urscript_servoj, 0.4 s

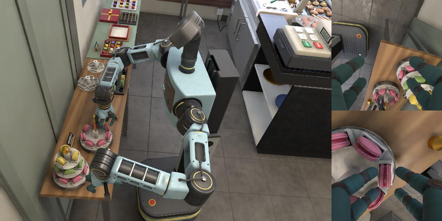R joints 62 27 -77 107 -114 95 39, 403 -47 82, 0 0 -100, -80 -60 0, 24, tips 19 -20 131, 19 20 131, -19 20 132, -19 -21 131. L joints 108 86 -99 109 -76 93 30, 411 374 241, 2 -21 -98, 99 11 0, 63, tips 19 40 131, 19 -40 131, -19 -40 131, -19 40 131. Torso joints 692. Base. Camera 378 896 1203, -19 -66 -73, -98 16 11
servoj([1.0785, 0.4762, -1.3525, 1.8628, -1.9950, 1.6664, 0.6736]) # right
rq_move(200) # right
set_thumb([0.019, -0.020, 0.131]) # right
set_index([0.019, 0.020, 0.131]) # right
set_middle([-0.019, 0.020, 0.132]) # right
set_ring([-0.019, -0.021, 0.131]) # right
servoj([1.8908, 1.5046, -1.7235, 1.8981, -1.3180, 1.6153, 0.5277]) # left
rq_move(110) # left
set_thumb([0.019, 0.040, 0.131]) # left
set_index([0.019, -0.040, 0.131]) # left
set_middle([-0.019, -0.040, 0.131]) # left
set_ring([-0.019, 0.040, 0.131]) # left
set_torso([0.692])
set_base([0.000, 0.000, 0.0000])

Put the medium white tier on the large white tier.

servoj([1.0760, 0.6977, -1.2585, 1.9933, -1.8803, 1.6790, 0.6200]) # right
rq_move(199) # right
set_index([0.019, 0.021, 0.131]) # right
set_middle([-0.019, 0.021, 0.131]) # right
set_ring([-0.019, -0.019, 0.131]) # right
servoj([1.8909, 1.5036, -1.7233, 1.8986, -1.3181, 1.6154, 0.5293]) # left
